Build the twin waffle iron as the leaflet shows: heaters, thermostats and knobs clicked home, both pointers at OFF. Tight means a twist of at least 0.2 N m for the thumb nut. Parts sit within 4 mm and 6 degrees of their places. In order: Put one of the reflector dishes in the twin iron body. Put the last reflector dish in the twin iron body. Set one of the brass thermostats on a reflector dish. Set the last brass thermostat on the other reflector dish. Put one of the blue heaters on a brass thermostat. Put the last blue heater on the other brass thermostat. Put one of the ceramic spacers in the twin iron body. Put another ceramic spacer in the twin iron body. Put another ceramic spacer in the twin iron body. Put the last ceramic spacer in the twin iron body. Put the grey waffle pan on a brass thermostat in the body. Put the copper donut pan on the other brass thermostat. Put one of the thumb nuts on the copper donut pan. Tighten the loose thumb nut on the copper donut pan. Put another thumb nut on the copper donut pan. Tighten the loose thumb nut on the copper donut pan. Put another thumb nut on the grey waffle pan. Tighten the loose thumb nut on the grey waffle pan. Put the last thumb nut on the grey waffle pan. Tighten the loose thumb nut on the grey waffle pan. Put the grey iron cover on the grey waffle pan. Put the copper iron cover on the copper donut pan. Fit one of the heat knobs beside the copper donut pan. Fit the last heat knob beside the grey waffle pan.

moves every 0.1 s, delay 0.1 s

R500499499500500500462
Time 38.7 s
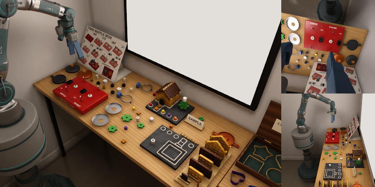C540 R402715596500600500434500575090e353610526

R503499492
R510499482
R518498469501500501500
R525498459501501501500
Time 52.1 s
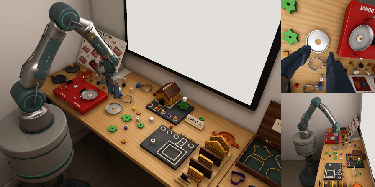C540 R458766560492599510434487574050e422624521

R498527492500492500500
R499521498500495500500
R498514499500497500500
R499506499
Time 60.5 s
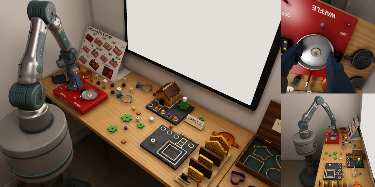C540 R390777604492599508426489567064e385631552

hold
hold
hold
R498499500500500500500
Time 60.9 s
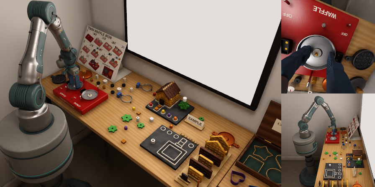C540 R390777604492599508426489567049e385631552

hold
hold
R499499500
R501499498
R503497496
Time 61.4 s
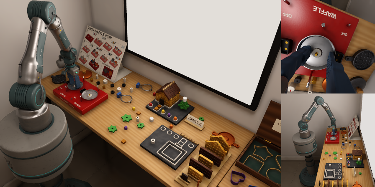C540 R390777604492599507426489567049e385631552

R503487496
R503475499
R508464507500501499500
R516461517499502498477
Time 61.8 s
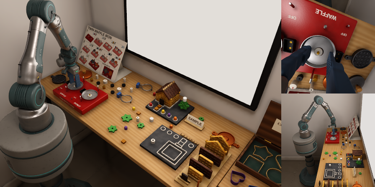C540 R391771603492599508426489567049e385626547

R526468528498502498500
R532480536497503498500
R535494540497503498500
R535503540497503497500
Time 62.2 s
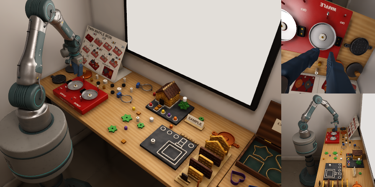C540 R401760615495600505429493570026e389629550

R531515536498503497500
R527524530499503497500
R519531519499502498500
R510531510500501498500
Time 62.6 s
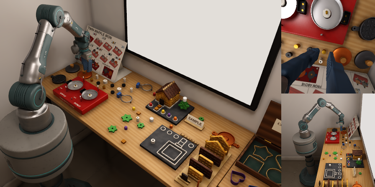C540 R414768630498600501431498573026e395643561

R504525504
R501517500500500499500
R500508499
hold
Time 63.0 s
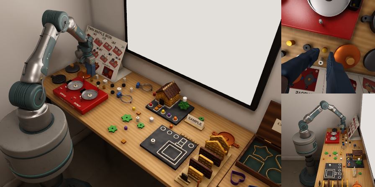C540 R416777631500600500432500573026e396648564

hold
R500499499
R500499499
R500502498
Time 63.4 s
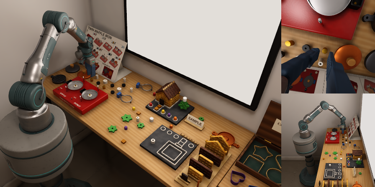C540 R416778632500600500432500573026e396649565

R500508498
R500515498
R500521499501501499500
R499521498
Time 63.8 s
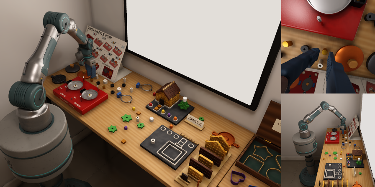C540 R416782632500600500432500573026e396652567

R499518498
R500510499
R500504498
hold
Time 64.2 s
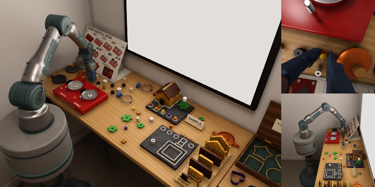C540 R416789632500600501432500574026e397655568

hold
R500498499500500500481
hold
hold
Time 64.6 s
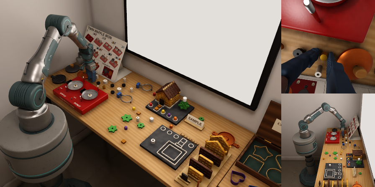C540 R416789631500600501432500574026e396655568

hold
hold
hold
hold
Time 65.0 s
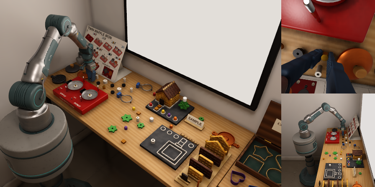C540 R416789631500600501432500574018e396655568

hold
R500486499
R499472499
R498455496
R495448491501500501500
R488447481501500502500
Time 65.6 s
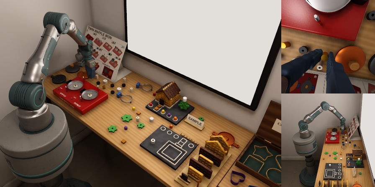C540 R415777631501600501432500574018e395645562

R481454470501500502500
R475469460
R471483454501500501500
R469497451501500502500
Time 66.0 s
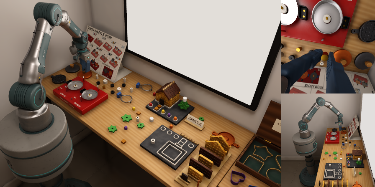C540 R407761618499600503432497573018e389629549

R470505452
R476515461500500502500
R483520472
R491521484
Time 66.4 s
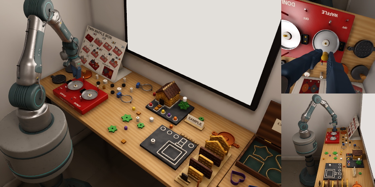C540 R396765602497600505432494573018e385624545

R496517493
R499509497
hold
hold
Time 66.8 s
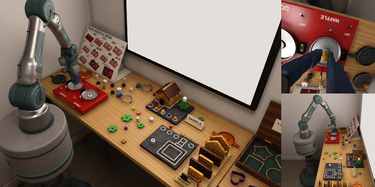C540 R394771599496600504432494574018e386626547

hold
hold
R500502499501499500500
R500505499
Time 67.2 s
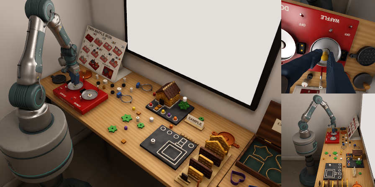C540 R394772599496600505432494573018e386626547

R500506499
R500504499
R500503499
R500503499
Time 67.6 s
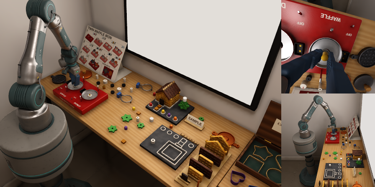C540 R394774599496600505432494573018e386628549

hold
hold
hold
R500501498
R500504498
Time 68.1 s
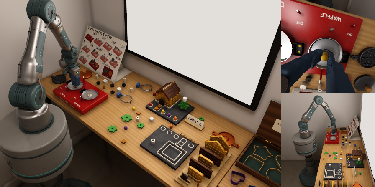C540 R394775599496600505432494573018e386629549

R500505498
R500505499
R500508499
R500509498
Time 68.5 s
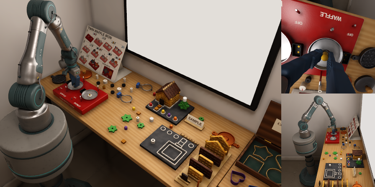C540 R394776599497600505432494573018e386629550

R500509498
hold
R500507498
R500504498
R500502498
R500500498
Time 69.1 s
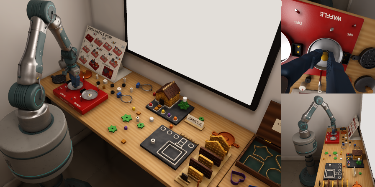C540 R394776599497600505432494573017e386629550

hold
hold
R501498498
R501497498
hold
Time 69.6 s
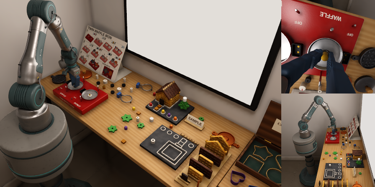C540 R394776599496600505432494573017e386629550

R501496498
hold
hold
R500496498500500500510
R500496498500500500508
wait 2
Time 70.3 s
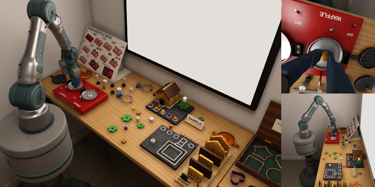C540 R394776599496600505432494573027e386629550

R501498498
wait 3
R500498499
R499496500
R499486500
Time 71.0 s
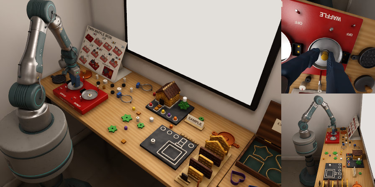C540 R394775600496600505432494573026e386629550

R503476500
R518472503
R536475506
R550483510499500499500
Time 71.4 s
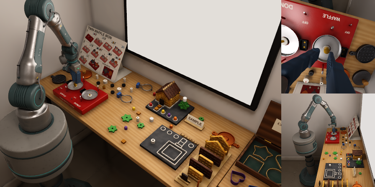C540 R401766601496600505432494573026e388625544

R555491511498500499500
R555498511498500498500
R555502511498500498500
R552509510
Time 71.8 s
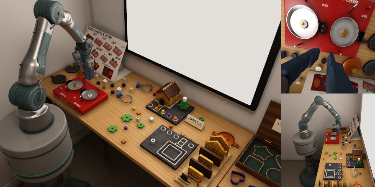C540 R423764606498600502432497573026e399629546

R548516509499500498500
R537522506499500498500
R524525504
R512523501
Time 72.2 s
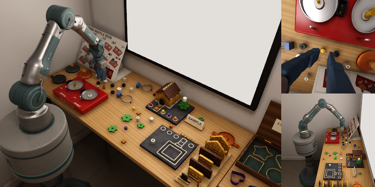C540 R439773609499600500432499573026e408639552

R505518500
R501509499
R500502499500500499500
hold
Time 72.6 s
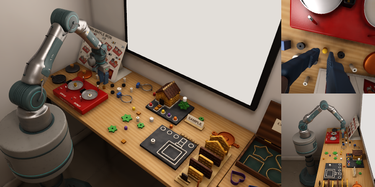C540 R440778609500600500432500573026e410642554

hold
hold
R499505498
R499512498
R499520498
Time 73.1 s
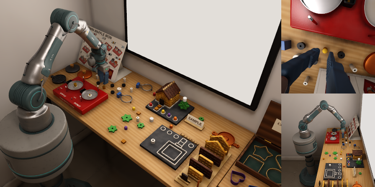C540 R440779609500600500432500573026e410643555

R500523499
R500520499
R500514499
R500506499
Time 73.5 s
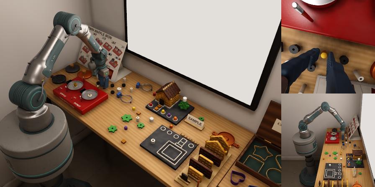C540 R440788610500600500432500573026e412649558

R499502498
hold
R500498499500500500482
hold
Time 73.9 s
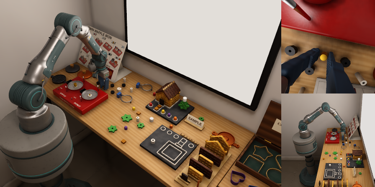C540 R440789609500600500432500573026e412649558

hold
hold
hold
hold
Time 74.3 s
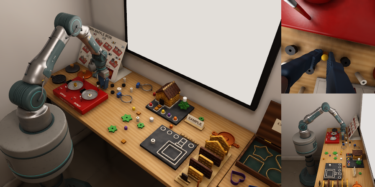C540 R440789609500600500432500573017e412649558

hold
hold
R500486499
R499472498
R498455495501500500500
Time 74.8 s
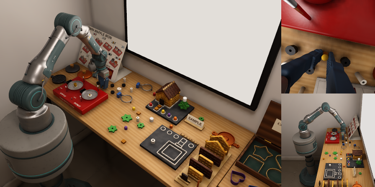C540 R440786610500600500432500573017e411646556

R495447490501500501500
R490446479
R484454468501500502500
R479470456
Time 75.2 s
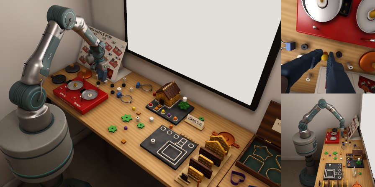C540 R437767604499600502432498573017e405630544

R476484450501500502500
R474497447
R475505450501500502500
R479514458
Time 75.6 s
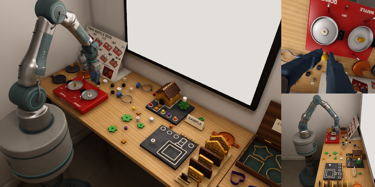C540 R427761585498600504432496573017e400620533

R485520469
R492521483
R496517493
R499510497
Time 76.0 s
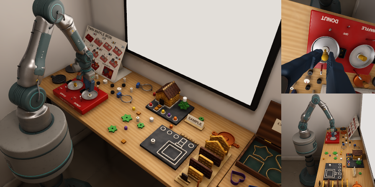C540 R422769575497600504432495573017e402621534

hold
hold
hold
hold
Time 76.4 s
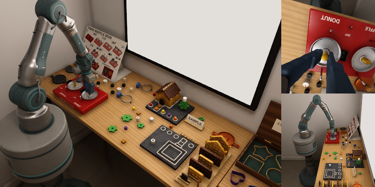C540 R422771574497600504432495573017e402622535

R500502500501500501500
R500505501
R500505500
R499504499501500500500
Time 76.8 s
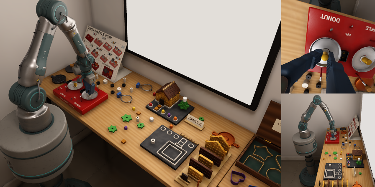C540 R422773575496600505432494573017e403623536

R499503499
R499503499
R500502499
hold
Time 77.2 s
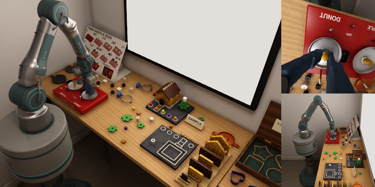C540 R422775575496600506432493573017e404624537

hold
hold
R500501499
R500504499
R500505499
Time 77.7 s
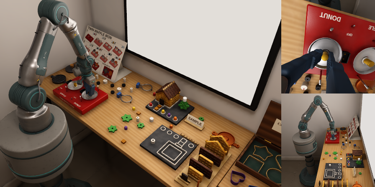C540 R422776575496600505432493573017e404625538

R500505499
R499506499
R499508499
hold
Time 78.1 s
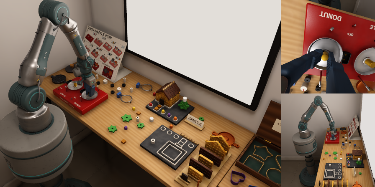C540 R422776575496600505432493573017e405625538

hold
R499506499
R499503499
R499501499
R499500499
R499499499
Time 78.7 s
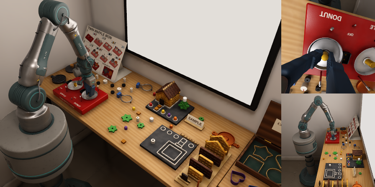C540 R422776575496600505432493573017e405625538

hold
hold
R499498499
R499497499
R499496499
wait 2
R499496499500500500510
R499496499500500500509
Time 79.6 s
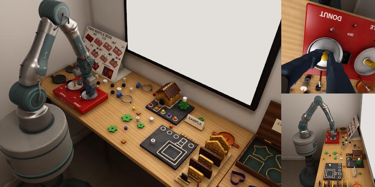C540 R422776575496600505432493573017e404625538

hold
hold
hold
hold
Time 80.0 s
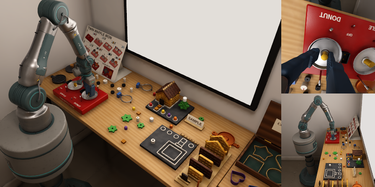C540 R422775575496600505432493573026e404625538

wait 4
R499499500
R498496500
R499485500500501500500
R504474500500504500500
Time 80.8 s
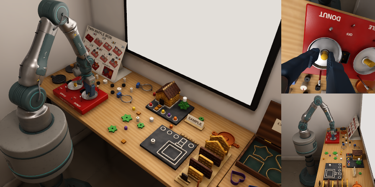C540 R421775575496600505432493573026e403623536

R522471505500515500500
R541477510499527500512
R555486514498537499500
R558493515498542499500
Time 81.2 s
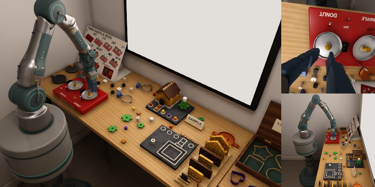C540 R432765578497600505453494588032e406622532

R558497514498546499500
R558501514498547499500
R557507514498546499500
R553514513498543499500
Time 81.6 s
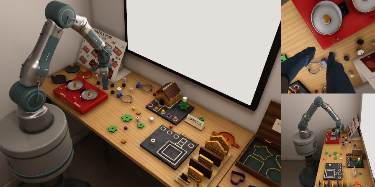C540 R456764584500600503514497599038e417630535

R542521510498535500500
R530525507499527500500
R516524504500518499500
R506519501500511499500
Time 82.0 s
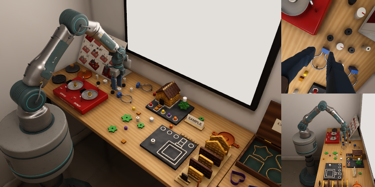C540 R472773588499600500557500582038e427641540

R500510500500505499500
hold
hold
R500499499
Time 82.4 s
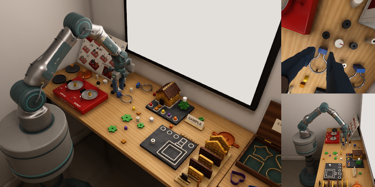C540 R473777588500600500563500578038e428643542

hold
R500502499
R499507498
R499513498
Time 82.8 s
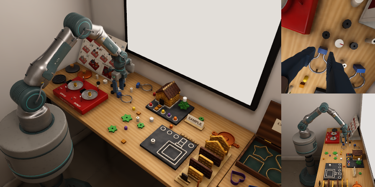C540 R473779588500600500563500578038e428644542

R499517498
R499517499
R499515499
R499509499
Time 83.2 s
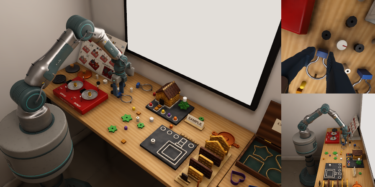C540 R473786588500600500563500578038e430648544

hold
hold
hold
R500499500500500500480
hold
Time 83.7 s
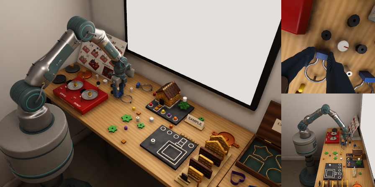C540 R473787588500600500563500578038e431649544

hold
R499498499
hold
hold
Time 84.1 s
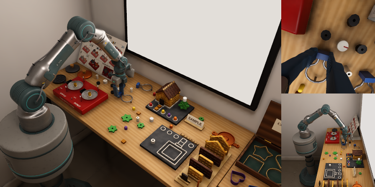C540 R473787588500600500563500578030e431649544

hold
hold
R500487499
R499475499
R495459499500501500500
